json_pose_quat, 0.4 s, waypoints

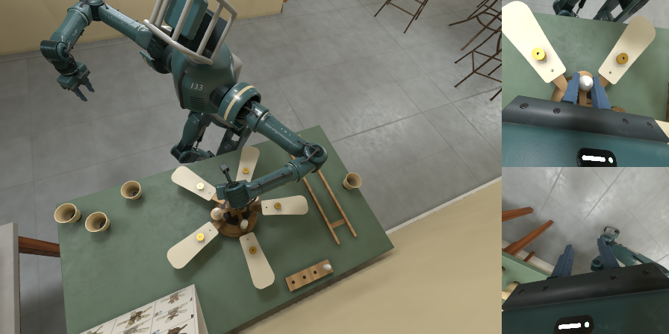R 372 -356 196, 0 0 -100, -91 -42 0, 44. L 270 359 175, -30 -40 -87, -80 60 0, 22. Base. Camera 519 558 1024, -39 -20 -90, -64 76 11
{"right": {"position": [0.372, -0.356, 0.196], "rotation": [0.000, 0.842, -0.540, -0.002], "gripper": 0.044}, "left": {"position": [0.270, 0.359, 0.175], "rotation": [0.230, 0.432, -0.864, 0.116], "gripper": 0.022}, "base": [0.000, 0.000, 0.000]}

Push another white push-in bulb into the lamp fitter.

{"right": {"position": [0.372, -0.356, 0.195]}, "left": {"position": [0.270, 0.359, 0.176], "gripper": 0.037}}
